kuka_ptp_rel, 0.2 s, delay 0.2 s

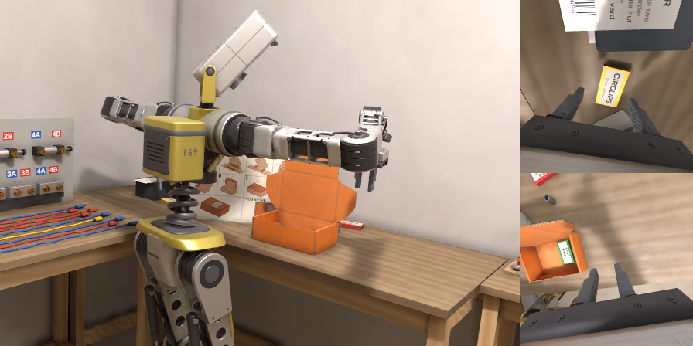R joints 89 80 -75 117 97 -90 23, 389 -329 240, 18 13 -98, 26 -96 -8, 30. L joints 73 102 -94 94 -80 71 -103, 274 548 75, 0 -14 -99, 100 -4 0, 78. Torso joints 468. Base. Camera -927 -1347 538, 65 74 -17, 75 -65 7

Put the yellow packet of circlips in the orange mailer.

R: PTP_REL {A1 -0.01, A2 0.13, A3 0.01, A4 0.09, A5 0.02, A6 0.05, A7 -0.04}
L: PTP_REL {A1 -2.51, A2 -3.54, A3 -2.94, A4 -2.51, A5 0.61, A6 -5.53, A7 -0.03}
L: GRIP(74.5)
